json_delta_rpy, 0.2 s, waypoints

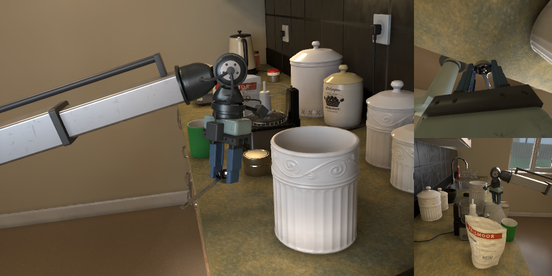R 740 517 77, -3 -18 -98, 99 -14 0, 37. Camera 1235 -114 433, -61 72 -32, 78 62 -9

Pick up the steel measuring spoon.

{"arm": {"position": {"x": 1.2, "y": -1.1, "z": -34.0}, "rotation": {"roll": 0.0, "pitch": -0.1, "yaw": -0.9}, "grip": 0.00}}
